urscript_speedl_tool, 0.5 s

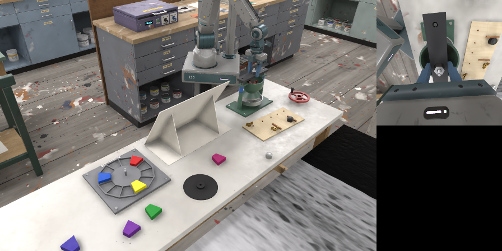R 355 750 1550, 0 100 0, 67 0 -74, 42. Base. Camera 952, 0 58 82, 100 0 0

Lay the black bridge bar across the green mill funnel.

speedl(in_tool([0.000, 0.000, 0.020, 0.00, 0.00, 0.00]), a=5)
rq_move(182)
set_base([0.000, 0.000, 0.000])
